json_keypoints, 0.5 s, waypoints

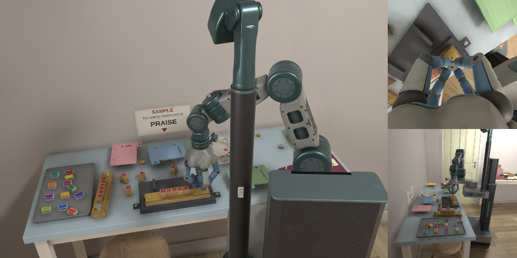R 273 284 73, 0 0 -100, -95 -33 0, 19, tips 0 -20 157, 19 0 156, 0 19 157, -19 0 157. Base. Camera -758 192 920, 85 9 -52, 8 -100 -4
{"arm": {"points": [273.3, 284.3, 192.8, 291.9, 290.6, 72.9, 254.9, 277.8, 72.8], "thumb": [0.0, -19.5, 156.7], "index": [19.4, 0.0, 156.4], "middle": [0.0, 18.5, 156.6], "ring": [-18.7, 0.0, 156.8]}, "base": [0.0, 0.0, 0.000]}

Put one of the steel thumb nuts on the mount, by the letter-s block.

{"arm": {"points": [283.9, 278.9, 184.3, 295.5, 282.8, 64.3, 272.5, 274.9, 64.2], "thumb": [0.0, -11.5, 153.0], "index": [5.8, 0.0, 149.9], "middle": [0.0, 5.3, 150.0], "ring": [-5.2, 0.0, 150.1]}}
